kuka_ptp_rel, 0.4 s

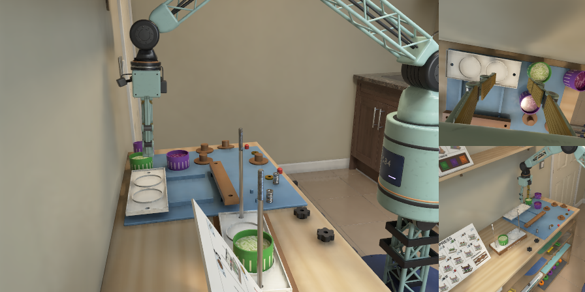R joints 1 51 73 1 52 -3, 1001 -13 127, 7 1 -100, 2 -100 -1, 95. Torso joints 155. Camera 957 1107 486, -16 -93 -32, -98 17 -3

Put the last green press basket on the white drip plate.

PTP_REL {A1 4.28, A2 2.25, A3 -4.76, A4 -0.84, A5 1.81, A6 10.35}
